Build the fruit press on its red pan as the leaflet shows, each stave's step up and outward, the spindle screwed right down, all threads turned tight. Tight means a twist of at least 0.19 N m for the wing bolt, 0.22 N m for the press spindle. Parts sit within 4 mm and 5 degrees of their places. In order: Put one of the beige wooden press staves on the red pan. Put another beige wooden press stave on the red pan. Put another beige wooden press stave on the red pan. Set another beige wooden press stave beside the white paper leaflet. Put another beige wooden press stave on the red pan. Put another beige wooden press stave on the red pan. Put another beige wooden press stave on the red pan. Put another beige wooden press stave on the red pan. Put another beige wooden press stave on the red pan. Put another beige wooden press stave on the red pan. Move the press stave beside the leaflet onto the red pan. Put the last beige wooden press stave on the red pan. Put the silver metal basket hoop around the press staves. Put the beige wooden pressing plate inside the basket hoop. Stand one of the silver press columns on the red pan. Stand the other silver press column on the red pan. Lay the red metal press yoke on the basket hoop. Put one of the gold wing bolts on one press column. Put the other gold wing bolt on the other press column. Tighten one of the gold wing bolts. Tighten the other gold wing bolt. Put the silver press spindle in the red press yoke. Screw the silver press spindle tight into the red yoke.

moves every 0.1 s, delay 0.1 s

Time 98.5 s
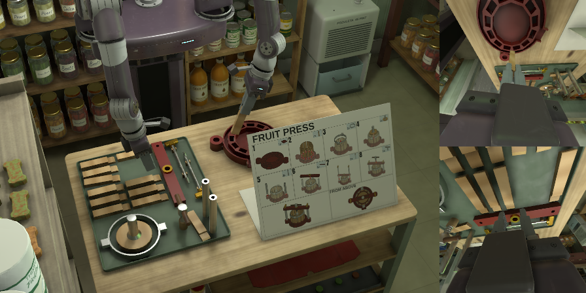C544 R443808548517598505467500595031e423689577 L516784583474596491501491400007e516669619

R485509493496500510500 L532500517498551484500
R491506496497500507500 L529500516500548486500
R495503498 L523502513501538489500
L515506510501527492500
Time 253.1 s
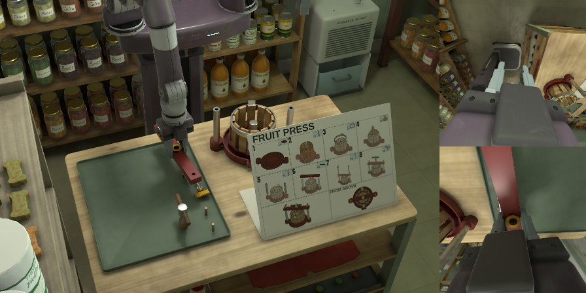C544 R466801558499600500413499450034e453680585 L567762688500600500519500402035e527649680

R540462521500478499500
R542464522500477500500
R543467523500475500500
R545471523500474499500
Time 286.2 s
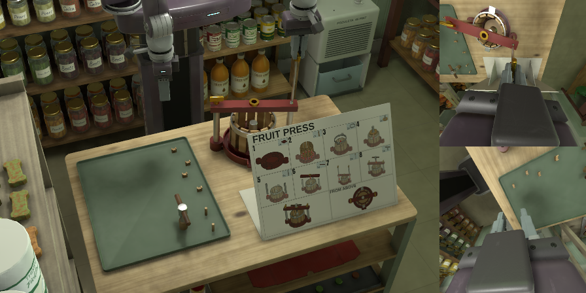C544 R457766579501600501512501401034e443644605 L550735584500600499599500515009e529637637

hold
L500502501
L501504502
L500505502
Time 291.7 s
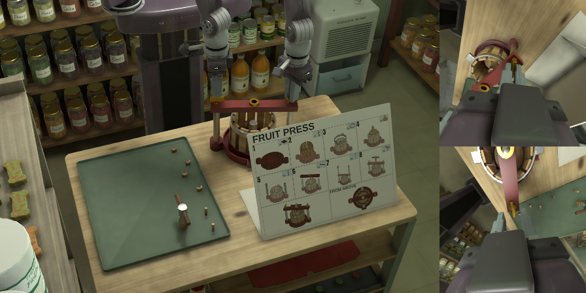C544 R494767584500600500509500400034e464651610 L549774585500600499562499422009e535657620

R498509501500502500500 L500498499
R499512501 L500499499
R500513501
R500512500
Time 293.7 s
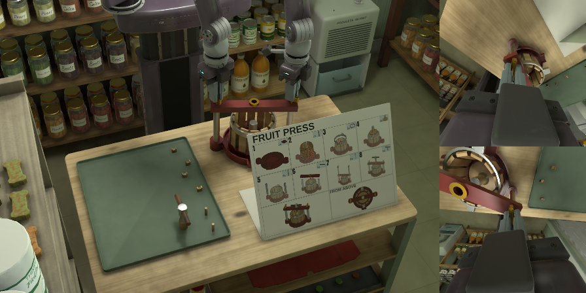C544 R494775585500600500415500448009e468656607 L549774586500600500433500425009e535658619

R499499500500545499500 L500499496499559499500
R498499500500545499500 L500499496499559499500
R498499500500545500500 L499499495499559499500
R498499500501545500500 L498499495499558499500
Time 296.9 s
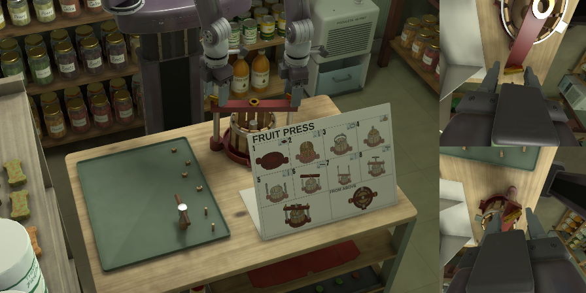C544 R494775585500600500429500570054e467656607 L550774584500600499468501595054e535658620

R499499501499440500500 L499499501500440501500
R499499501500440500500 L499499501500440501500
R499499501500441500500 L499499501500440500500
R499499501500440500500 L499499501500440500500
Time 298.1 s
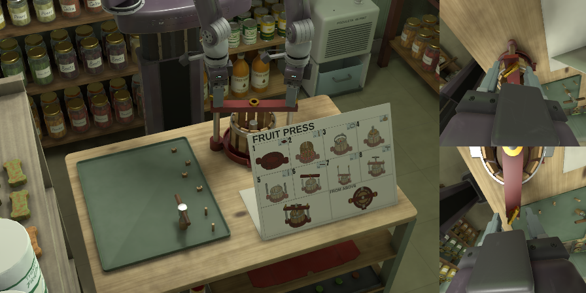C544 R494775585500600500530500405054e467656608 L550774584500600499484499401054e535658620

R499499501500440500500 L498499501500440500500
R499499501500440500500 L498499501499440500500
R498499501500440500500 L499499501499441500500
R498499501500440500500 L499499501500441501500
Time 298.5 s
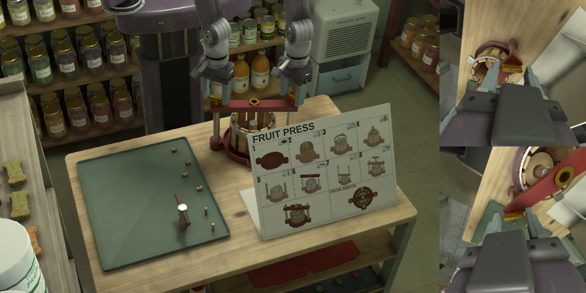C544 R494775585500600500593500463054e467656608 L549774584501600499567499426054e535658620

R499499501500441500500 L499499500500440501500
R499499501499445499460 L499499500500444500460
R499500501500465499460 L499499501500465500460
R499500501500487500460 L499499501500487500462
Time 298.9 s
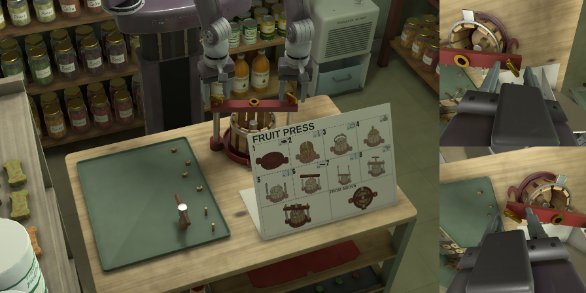C544 R494775585500600500588500547047e467656608 L550774584500600499600500502037e535658620

R499499500500498500483
hold
hold
R498499501500504500500 L498499501500504500500
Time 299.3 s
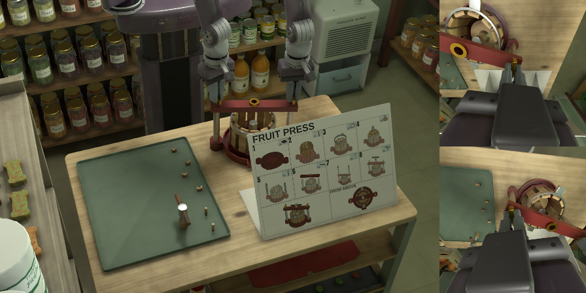C544 R494775585500600500582500557009e467656608 L550774584500600499599500514009e535658620

R498499501500525500500 L498499501500525499500
R498499501500547500500 L498499501500547499500
R498499501500557500500 L498499501500558500500
R498499501500560500500 L499499501500560500500
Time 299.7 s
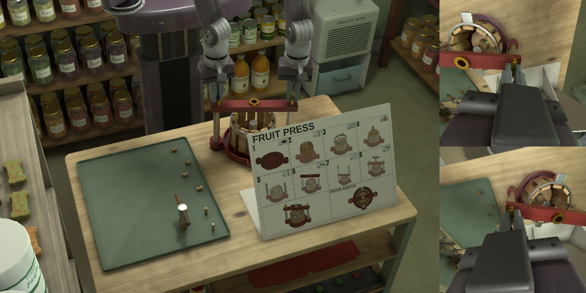C544 R494775585500600500597500525009e467656608 L550774584501600499598499479009e535658620

R498499501500560500500 L499499501500560499500
R498499501500560500500 L500499500500560499500
R498499501501560500500 L500499500500560499500
R498499501501561500500 L501499499500560499500
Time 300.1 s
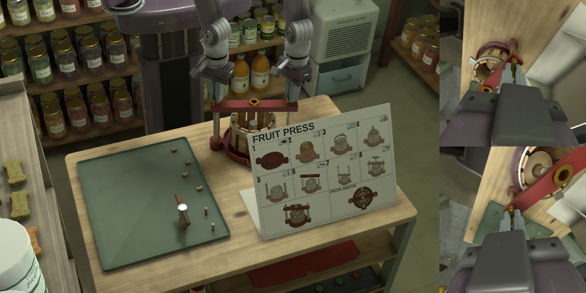C544 R494775585500600499581499441009e467657608 L549774585500600499545499411009e535658620

R498499501501561500500 L501499499500560499500
R498499501501560500500 L501499498499560499500
R498499501501560500500 L501499498499560499500
R498499501501560499500 L501499497499560499500
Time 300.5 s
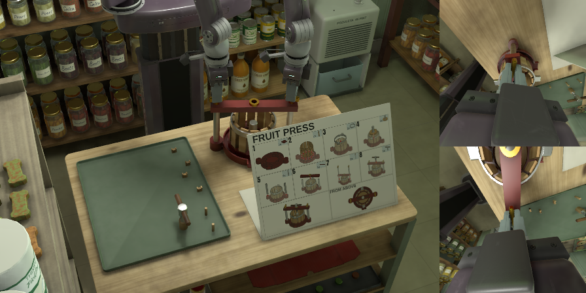C544 R494775585500600499505499400009e467657608 L549774585500600500460500409009e535658620

R498499501501560499500 L501499496499560499500
R498499501500561500500 L500499496499560499500
R498499501500560500500 L500499496498559499500
R498499501501560499500 L499499495498560500500
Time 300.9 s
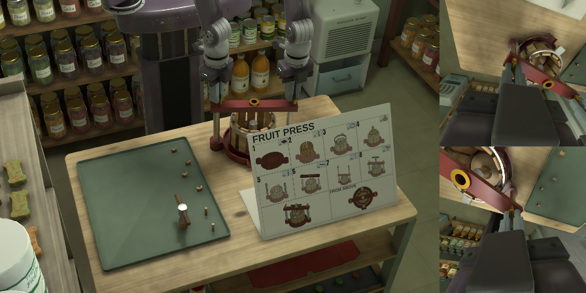C544 R494775584500600499426499433009e467657608 L550774586500600500404500473009e535659620

R498499501501560499500 L499499495499560500500
R498499501501561499500 L498499495498560499500
R498499501501561500500 L497499495498560499500
R498499501501560500500 L497499496499560500500
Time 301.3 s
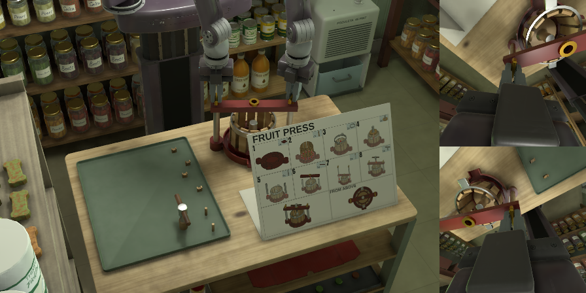C544 R494775584500600500401500514009e467657608 L550774586500600500418500557009e535659620

R498499501500560499500 L496499496499560500500
R498499501500560499500 L496499497499560500500
R498499501500560499500e499500500 L496499497499560500500e501498497
R498499501500560499500 L495499498499560500500
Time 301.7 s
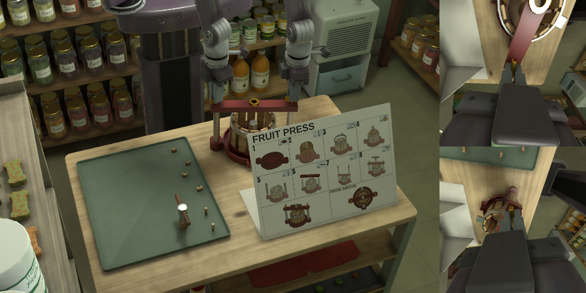C544 R494775584500600500449500586009e467657608 L550774585501600500493500600009e535659620

R498499501500560499500 L495499498499560500500
R498499501500556499500 L496499499499556500500
R498499501500535499500 L496499499499535500500
R498499501500513499500 L496499500499513500500
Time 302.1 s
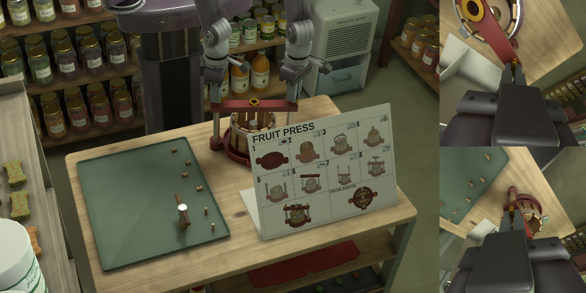C544 R494775585500600500532500595009e467657608 L550774585501600499571500570009e535658620

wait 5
R497499502
hold
hold
R497499502500500500540 L496499500500500500540
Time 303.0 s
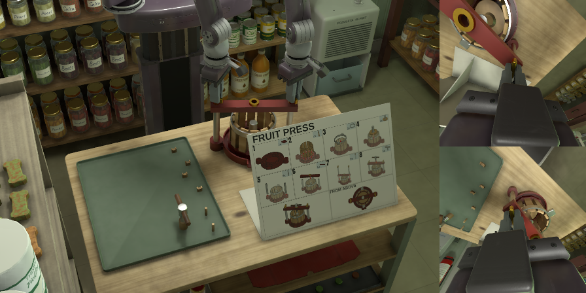C544 R494775585500600500543500590009e467657608 L550774584501600499579500561009e535658620

R497499502500500500540 L496499500500500500540
R497499502500500499540 L497499500499499500531
R499499501500500499516 L499499501
hold
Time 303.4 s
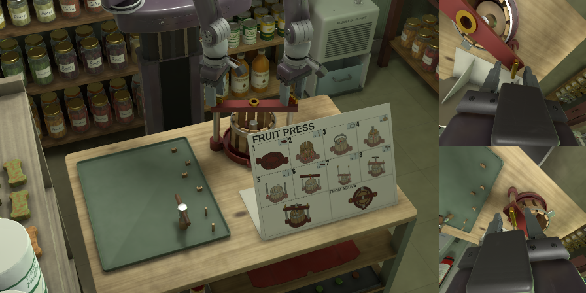C544 R493775585500600500543500590049e467657608 L549774584501600499579500561054e535658620

hold
R499499500500487500500 L500499500500487500500
R499499500500463500500 L499499501500463500500
R499499501499446500500 L498499501500446501500
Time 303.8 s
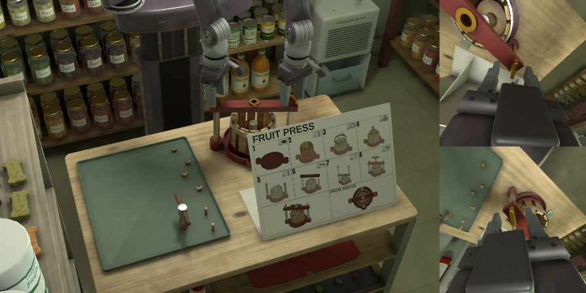C544 R494775585500600500536500593054e467657608 L550774584501600499574500567053e535658620

R498499501499441500500 L499499501500441501500
R499499501500440500500 L499499501500440500500
R499500501500440500500 L499499501500440500500
R499500501500440500500 L499499501500440500500
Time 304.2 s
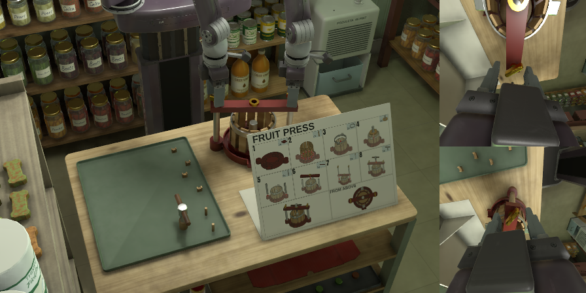C544 R494775585500600500455500590054e467657608 L550774584500600499501501600053e535658620

R499499501500440500500 L499499501500440500500
R499499501500440500500 L499499501500440500500
R499499501500440500500 L499499500500440501500
R499499500500440500500 L499499501500440501500
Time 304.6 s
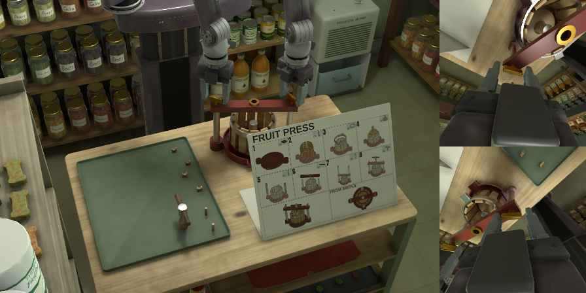C544 R494775585500600500402500522054e467657608 L550774584501600499423501564053e535658620

R499499500500440500500 L499499501500440500500
R499499501500440500500 L499499501500440500500
R499499501500441500500 L499499501500441500500
R499499501499440500500 L499499501499440500500
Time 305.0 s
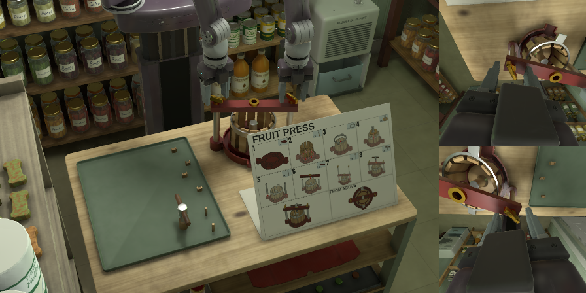C544 R494775585500600500421500439054e467657608 L550774584501600499402500481053e535658620

R499500501499440500500 L499499501499440500500
R499499501500440500500 L499499501500440501500
R499499501500440500500 L499499500500440501500
R499499500500440500500 L499499500500440500500
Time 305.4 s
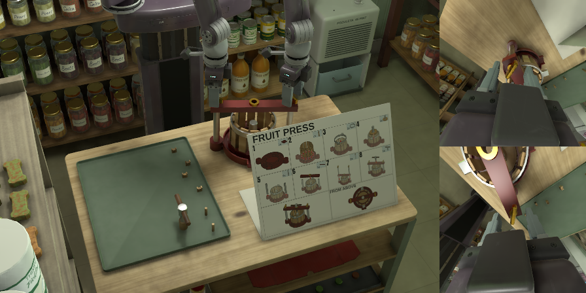C544 R494775585500600500498500400054e467657608 L550774584501600499453499412053e535658620

R499500501500440500500 L498499501500440500500
R499499501500441500500 L498499501499441500500
R498499501499440500500 L499499501499440500500
R499499501499440499500 L499499501500440501500
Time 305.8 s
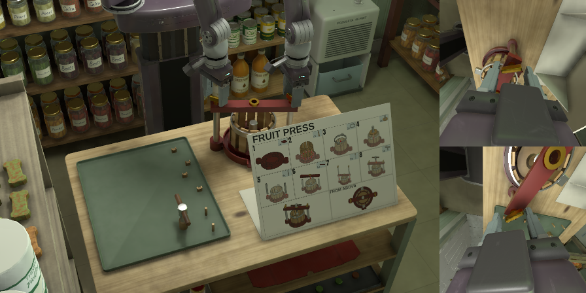C544 R494775585500600500576501435054e467657608 L549774584501600499539499408053e535659620

R499499501500440499500 L499498501500440501500
R499499500500441500500 L499499501500441500500
R499499500499440500500 L499499500500440500500
R499500501500453500460 L499499500500453500460
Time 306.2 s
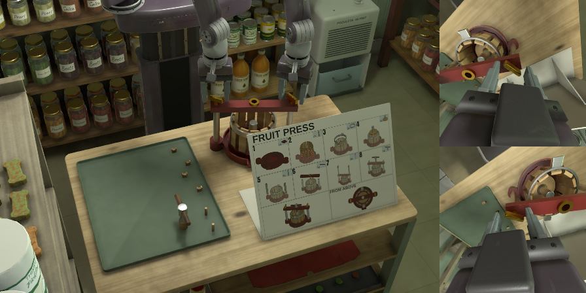C544 R494775585500600500598500517054e466657608 L549774584500600499596500471053e535659620

R499499501500477500460 L499499501500477500460
R499499501500494500460 L499499501500494499463
hold
hold
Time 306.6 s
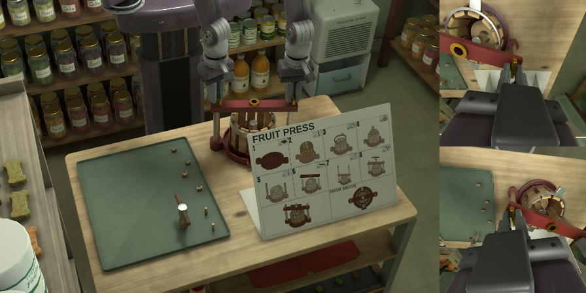C544 R494775585500600500582500557009e467657608 L550774584500600499599500514010e535659620

hold
R498499501500514500500 L498499501500514500500
R498499501500537500500 L498499501500537500500
R497499500500554500500 L498499501500554500500
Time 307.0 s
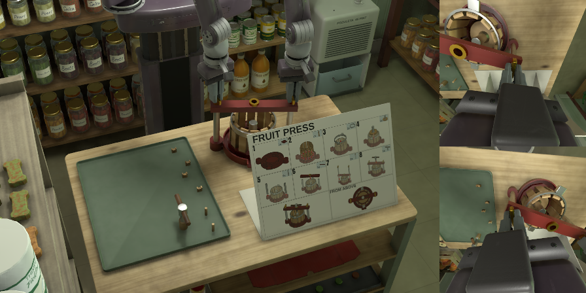C544 R494775585500600500586500551009e467657608 L550774584501600499600500507009e535659620

R497499500500560500500 L499499501500559500500
R497499500500560500500 L499499501500560499500
R496499500500560500500 L500499501500560499500
R496499500500561500500 L500499500500560499500
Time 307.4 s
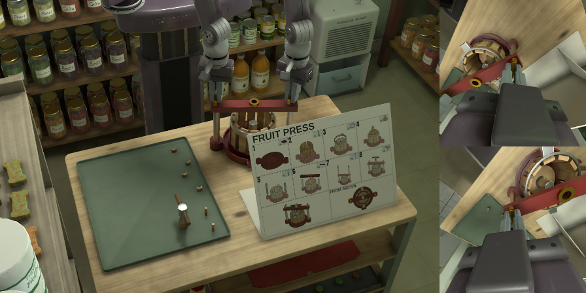C544 R494775585501600500596499472009e467657608 L549774584500600499572499431009e535659620

R496500500501561501500 L501499500500560499500
R495500501501560501500 L501499499499560499500
R495500501501560500500 L501499498499560499500
R495500501501561500500 L501499498499559499500
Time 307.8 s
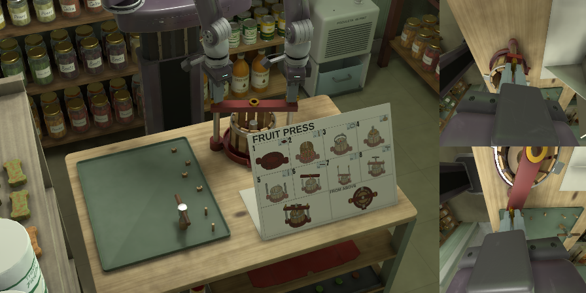C544 R495775585501600499538499408009e467657608 L549774585500600499492499400009e535659620

R495500502501561500500 L501499497499560499500
R495500502501561500500 L501499497499560499500
R495500503502561500500 L501499496499560499500
R495500503502560500500 L500499496499560499500
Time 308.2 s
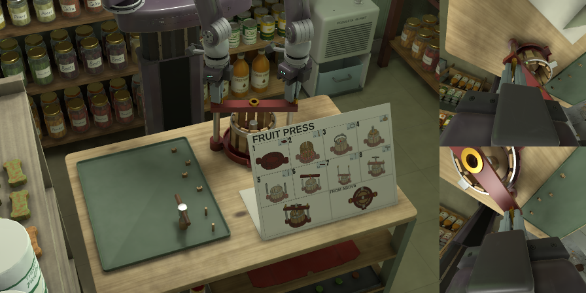C544 R495775584500600499453499412009e467657608 L549774586500600500418500443009e535659620

R495500503501561500500 L500499495499560499500
R496500503501561500500 L499499495498560499500
R496500504502560500500 L498499495498560499500
R496500504502560500500 L498499495498560500500
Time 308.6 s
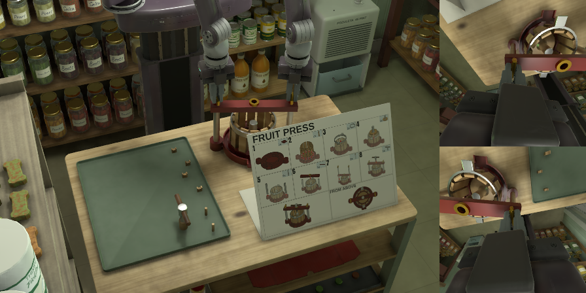C544 R494775584500600499402500481009e467657608 L550775586500600500404500528009e535659620

R497500504502561500500 L497499495498560500500
R497500504502561499500 L496499496498560500500
R497500503501560499500 L496499496499560500500
R498500503501560499500 L496499497499560500500
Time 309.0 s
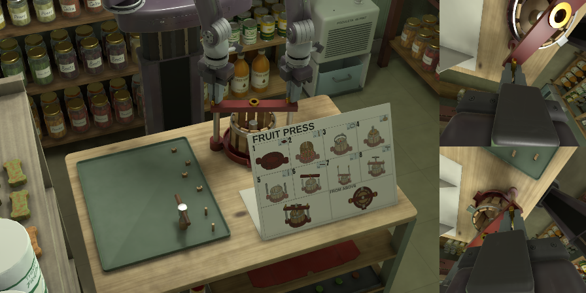C544 R494775584500600499423500564009e467657608 L550775585501600500461500592009e535659620

R498500503501561499500 L495499497499560500500
R498500503501561499500 L495499498499560500500
R498500502501561499500 L495499499499560500500
R498500502501547498500 L496499499499546500500
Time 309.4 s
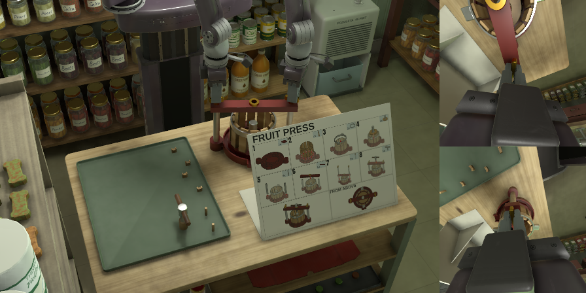C544 R494775585499600499501501600009e467657608 L550775585501600500547500588009e535659620

R498500502500524499500 L496499500499523500500
hold
hold
hold
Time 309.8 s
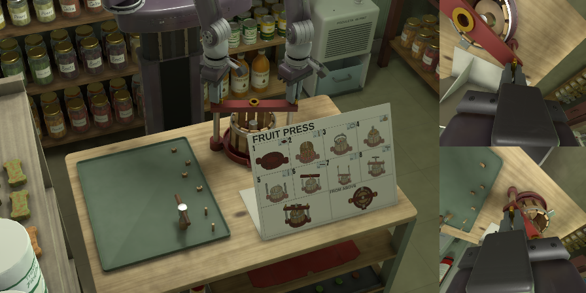C544 R494775585500600500543500590009e467657608 L550775584501600499579500561009e535659620

R498499501500500499540 L496499500500500500540
R498499501500500499540 L496499500500500500540
R498499501500500500538 L496499500499499501540
L499499500499499500513
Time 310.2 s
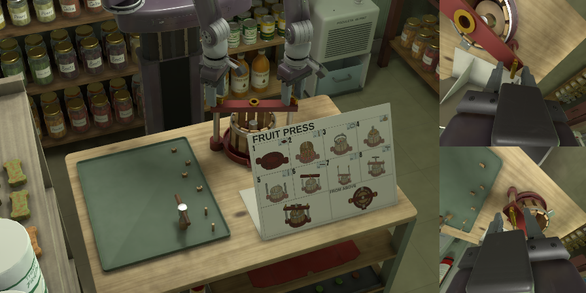C544 R493775585500600500543500590050e466657608 L549775584501600499579500561049e535659620

L500499501500500500500
hold
R499500501500487500500 L500499501500487500500
R499500501500463499500 L499499501500463500500
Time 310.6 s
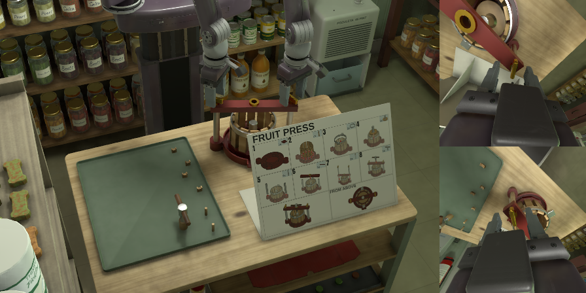C544 R494775585500600500541500591054e467657608 L550775584500600499578500563054e535659620

R499499501499446499500 L498499501500446500500
R499499500499441500500 L498499500499441500500
R499499500500440500500 L499499500499440500500
R499499501500440500500 L500499501500440501500
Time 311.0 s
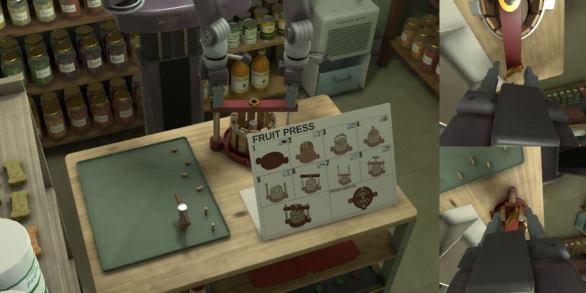C544 R494776585500600500466500594054e467657608 L549775584501600498512502599054e535659620

R499499501500440500500 L499499501500440501500
R499499501500440500500 L499499501500440500500
R499499501500441500500 L499499501500441500500
R498499501500441500500 L499499501500440501500
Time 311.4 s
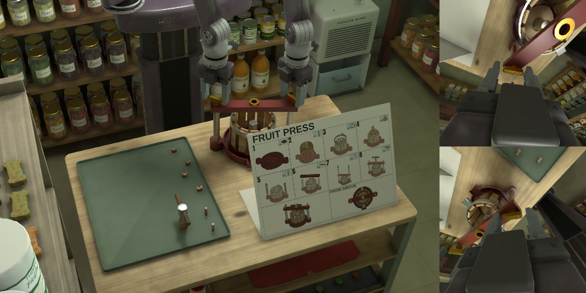C544 R494775585500600500405500532054e467657608 L550775584501600499430502572054e535659620

R499500501500440500500 L499499501500440501500
R499500501500440500500 L499499501500440500500
R499499501499440500500 L499499501500440500500
R499499501499440500500 L499499501500441501500
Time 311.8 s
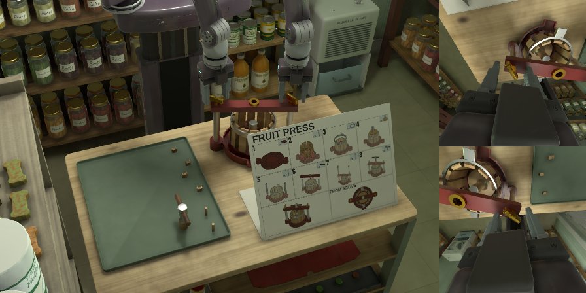C544 R494776585500600500415500448054e467657608 L550775584501600499400501491054e535659620

R499499501500440500500 L499499501500440501500
R499500501500441500500 L499499501500440500500
R499500500500441500500 L499499501500440500500
R498499501500440500500 L498499501499440500500
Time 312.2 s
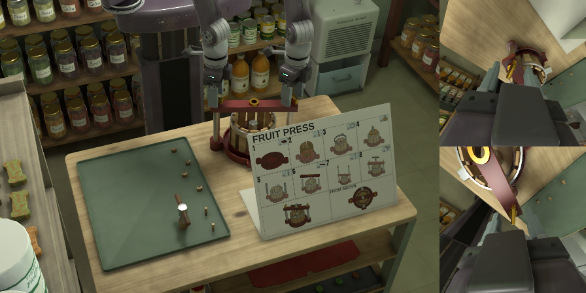C544 R494776585500600500486500401054e467657608 L550774584500600499444500417054e535659620

R498499501500440500500 L499499501499440500500
R499499501499440500500 L499499501500441501500
R499499501499440500500 L499499501500440501500
R499499501500440500500 L499499500500440500500
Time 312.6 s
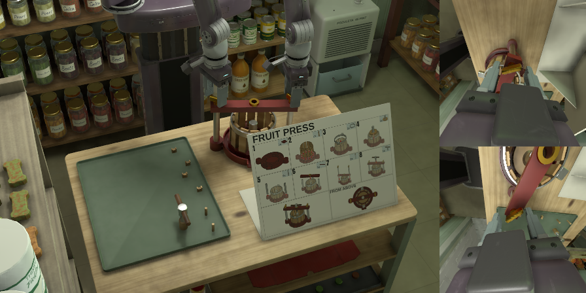C544 R494775585500600500569500427054e467657608 L550774584500600499528499404054e535659620

R499500501500440500500 L499499501500440500500
R499500500500440500500 L499499501500440500500
R499499501500440500500 L499499501500441500500
R499499501500440499500 L499499500499440500500
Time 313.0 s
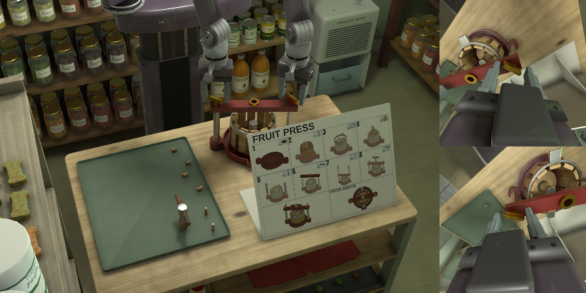C544 R494776585500600500600500507054e467657608 L550774584500600499592499461054e535659620

R499499501500453499460 L499499501499453500460
R499499501499477500460 L499499501500477500460
R499499501499494500460 L499499501500494500460
R498499501500500500485 L498499501500500500477
